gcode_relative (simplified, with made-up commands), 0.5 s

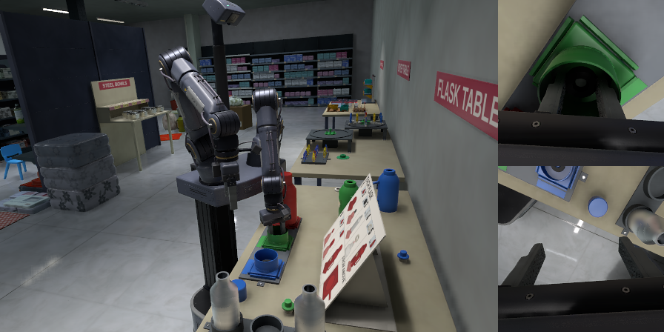R 393 -385 307, 0 0 -100, 82 -58 0, 90. L 339 -112 36, 0 8 -100, -50 -86 -7, 35. Base. Camera 1062 -987 690, -67 68 -30, 73 68 -6

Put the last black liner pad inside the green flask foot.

T2 G91 G1 X0.0 Y0.0 Z0.0 A0.0 B-0.2 C0.0 S45.5
